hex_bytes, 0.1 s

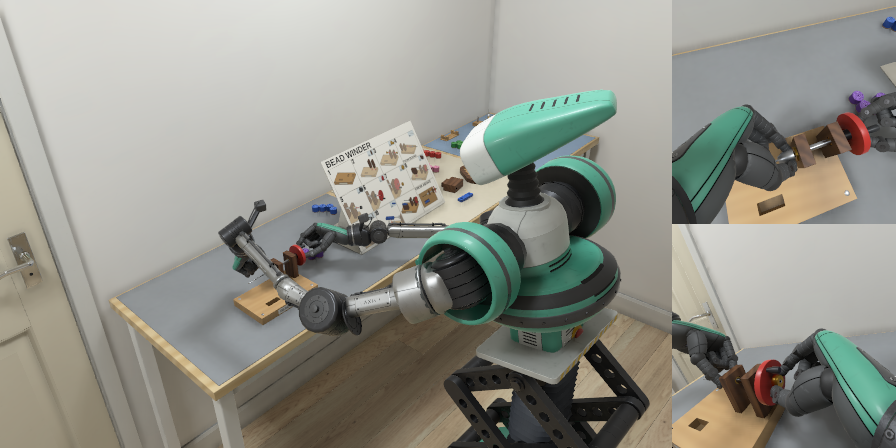R -152 893 1421, -76 42 -49, -64 -38 67, 6, tips 15 31 124, 16 61 125, 6 43 73, -10 41 66, -21 39 59. L -239 895 1338, 56 81 14, 65 -34 -68, 3, tips 15 -34 124, 16 -58 126, 7 -45 63, -10 -43 55, -22 -42 51. Base. Camera 1773, -3 50 87, 100 6 0

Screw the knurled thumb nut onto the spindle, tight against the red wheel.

7FC80480B94C81DA60FFF80080080080080080080080080080080080080C8017F0800800800800800800FFF800800800800800800800800800800800800800800800800800800
